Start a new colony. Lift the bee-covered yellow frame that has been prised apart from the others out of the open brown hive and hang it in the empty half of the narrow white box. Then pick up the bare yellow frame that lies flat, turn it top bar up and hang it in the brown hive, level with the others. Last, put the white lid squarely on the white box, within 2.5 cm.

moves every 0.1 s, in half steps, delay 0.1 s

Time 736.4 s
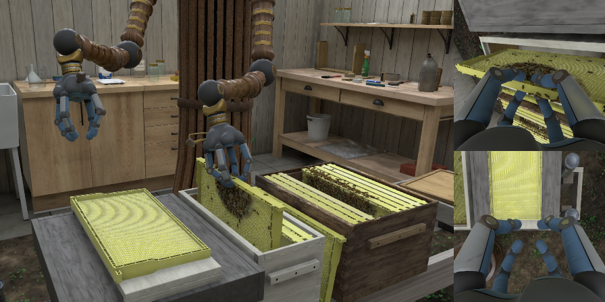C516 R393582567519592466406527521052t500464679i536500679m500536679r464500679e404531692 L507617565526591469408533520024t500520677i526502677m498475677r482499677e537545680

R500538502e497534493 L499534504t498492496e500536492
R499538504e497534493 L499536504t498492496e498536491
R499536504e499534494 L500534502t498492496m511515492e498536491
R501536504e499534494 L500532502t498492496e498536491
R502538502e497534493 L500534502t498492496e500536492
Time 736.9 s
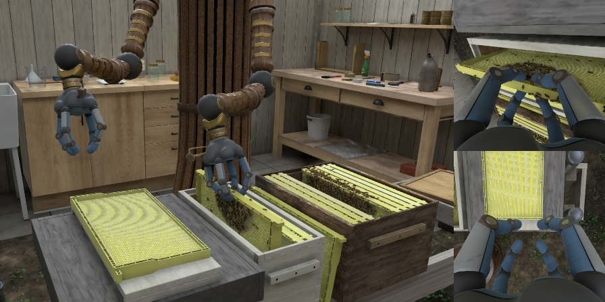C516 R393593567519592466406527521052t500464679i536500679m500536679r464500679e404542692 L507628565526591469408533520024t500519677i526502677m498475677r482499677e537556680

R500536502e498534491 L499534504t498492496e500536492
R500536502e498534491 L499534504t498492496e500536492
R500536502e499534494 L500532502t498492496e498536491
R499532504e497534493 L500526502t498492496e500536492
R499520504e498528491 L499516504t498492496e500532492
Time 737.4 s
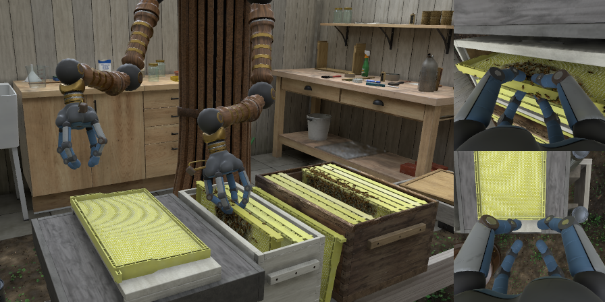C516 R393604567519592466406527521052t500464679i536500679m500536679r464500679e404553692 L507639565526591469408533520024t500519677i526502677m498475677r482499677e537567680

R499508504 L500504502t498492496
L500498502t498492496
Lt498492496
Lt498492496
R500500502 Lt498492496
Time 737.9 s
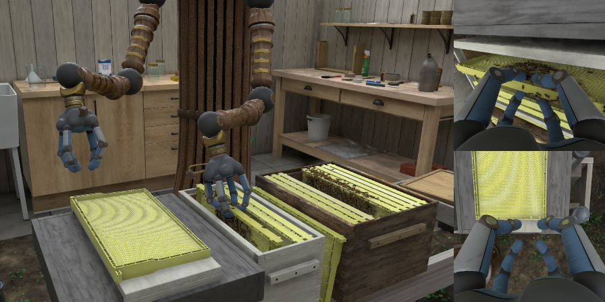C516 R393606567519592466406527521052t500464679i536500679m500536679r464500679e404558692 L507641565526591469408533520024t500519677i526502677m498475677r482499677e537572680

Lt498492496
L500500502t498492496
L500506502500500498500t498492496
L499510504t498492496
L499514504t498492496
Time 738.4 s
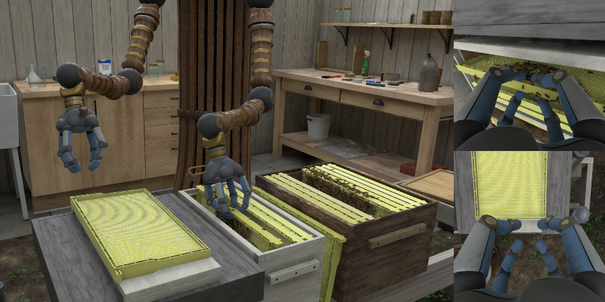C516 R393606567519592466406527521052t500464679i536500679m500536679r464500679e404558692 L507643565527591469408534520024t500519677i526502677m498475677r482499677e537572680

L500514502t498492496
L500512502t498492496
L500504502t498492496
Lt498492496
Lt498492495
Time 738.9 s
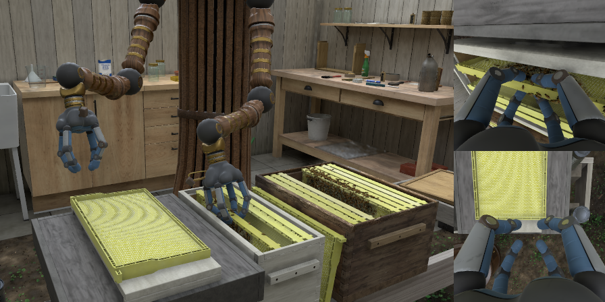C516 R393606567519592466406527521052t500464679i536500679m500536679r464500679e404558692 L507647565527591469408534520024t500519677i526502677m498475677r482499677e537572680

Lt498492496
L502500502t498493497i489494495m505514493r512504494
R502506498 Lt499497498i495496498m504506497r505504497
R505520495 Lt500501500i501500500m500499500r499500500
R506534491
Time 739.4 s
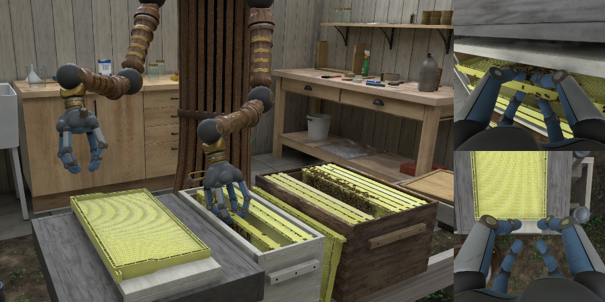C516 R394607567519592466406527521052t500464679i536500679m500536679r464500679e404558692 L507647565527591469408534520025t500520677i526503677m497475678r481499677e537572680

R509542485 Lt500502500i502499500m501498500r498501500
R509542485 Lt500503500i503499500m501498500r498501500
R507536487 Lt500505500i504499500m501496500r496501500
R506530491 Lt500515501i513498501m502488500r485502501
R505528493 Lt500518501i513498501r485501501
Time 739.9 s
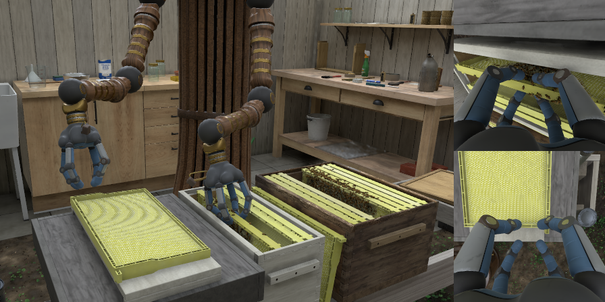C516 R396619562519592466406527521052t500464679i536500679m500536679r464500679e405555689 L508647565527591469408534520031t500522677i530503677m497471678r478499677e537572680

R505526493 L493490505t500520502i509498502m502493501r488501501
R505524493 L486478509t500517502i502499501m501499501
R501520494 L482466511t500511502i498499501r498500501
R503516496 L486454511i496500500
R504510499 L486438511t500499500i496500500
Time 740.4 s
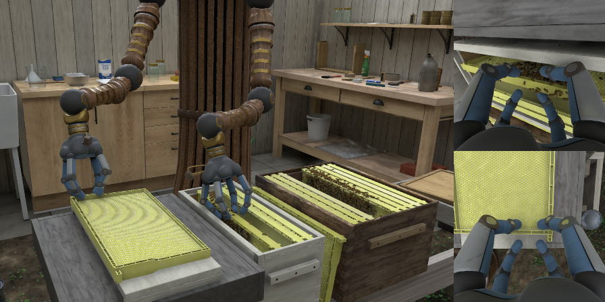C516 R397626560519592466406527521052t500464679i536500679m500536679r464500679e405553686 L506641567526591469408534521062t500545679i540500679m499463679r464500679e537572681

L481420513t500493500i497500500
L475406511t500491499e500490480
L471400511e500486471
L471404511500500498500t500497500e494484468
L474412509e492484468
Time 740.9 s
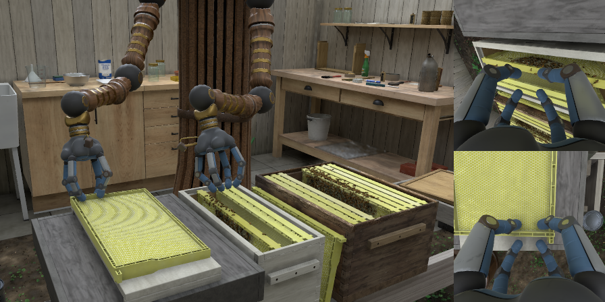C516 R398627560519592466406527521052t500464679i536500679m500536679r464500679e405553686 L500618569527591468408534520054t500537679i536500679m499464679r463500679e536572679

L480432508e494484470
R500498502 L487452506
L493472503
L498490502
hold
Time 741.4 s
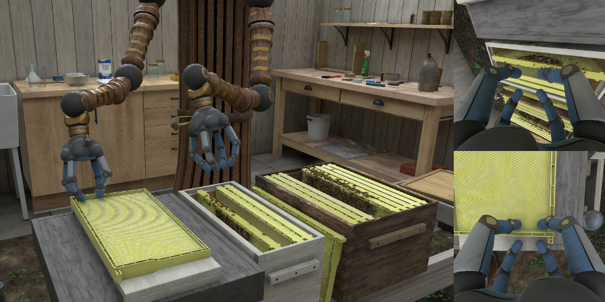C516 R398627560519592466406527521052t500464679i536500679m500536679r464500679e405553686 L496604571527591469408534521053t500537679i536500679m499464679r464500679e535569675

hold
R502500502500500498500i498500500m500499500r502500500
R502502502t500504500i495500500m500495500r505500500
R502502502i495500500r505500500
R502502502t500504500i494500500m500495500r506500500
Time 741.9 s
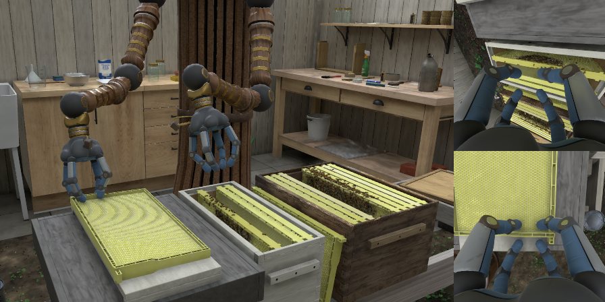C516 R398627560520592466406528521048t500466679i534500679m500534679r466500679e405553686 L496604571527591469408535521053t500537679i536500679m499464679r463500679e535569674

Rt500504500i494500500m500495500r506500500
Rt500504501i494500500m500495500r506500500
Rt500504501i493500500m500495500r506500500 L500498502
Rt500505500i493500499m500494500r506500500
R502502502500500500500t500506500i492501499m500494500r506500500
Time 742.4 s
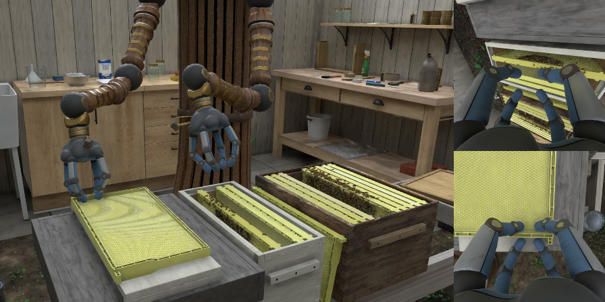C516 R398628559520592466406528521035t500472680i528499680m500526679r475500679e405553686 L496604571527591469408535521053t500537679i536500679m499464679r463500679e535569674

Rt500506500i492501499m500494500r506500500
Rt500506499i493501499m500494499r506500499
Rt500506499i492501499m500499499r501500499
Rt500501500i492502499
Ri492502499
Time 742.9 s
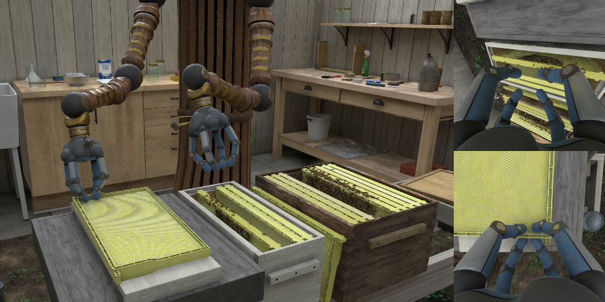C516 R398627559520592465406528521022t500479679i522498680m499521679r479501680e405553686 L496604571527591469408535521053t500537679i536500679m499464679r463500679e535569674

Ri492502499
R501506506i491503498
Ri491503498
Ri491504498
Ri491504498
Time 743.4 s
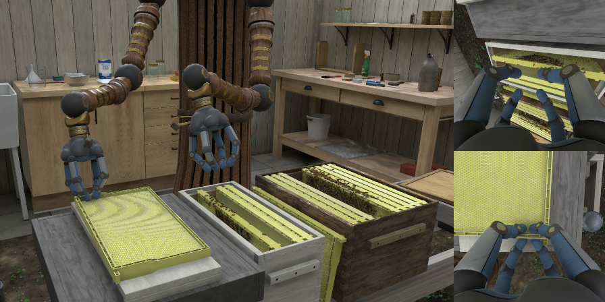C516 R398627559520592465406528521024t500479679i516496681m498522679r478501679e405553686 L496604571527591469408535521053t500537679i536500679m499464679r463500679e535569674

Ri491504498
Rt500504498i493504496m502497499r504499498
Rt500508496i487504492m503491496r511499495
Rt500511494i481504488m503485492r517499491
Rt500511494i481505488m503485492r517499491
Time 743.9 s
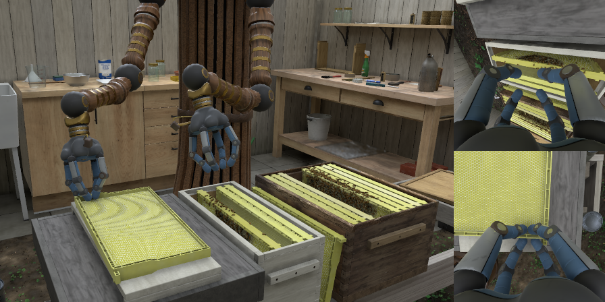C516 R398627559520592465406528521020t500481678i513495680m497521678r479501679e405553686 L496604571527591469408535521053t500537679i536500679m499464679r464500679e535569674

Rr515497492
Rr512495494
Ri482506490m505488494r511494494
Rm506489494
hold
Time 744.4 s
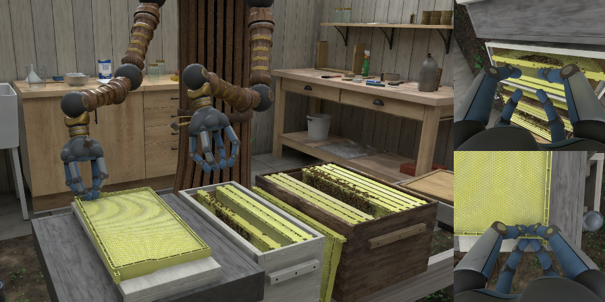C516 R398627559519592466406528521017t500481678i512495679m496518677r483504677e405553686 L496604571527591469408535521053t500537679i536500679m499464679r464500679e535569674

Rm507489494r511493494
hold
R501506506t500511494i483507490r511491494 Lt500502500i503500500m501497500r497500500
R501498506499500504500 Lt500508500i509500500m501492500r492500500
R501488504500500510500 Lt500513500i514500500m500486500r487500500
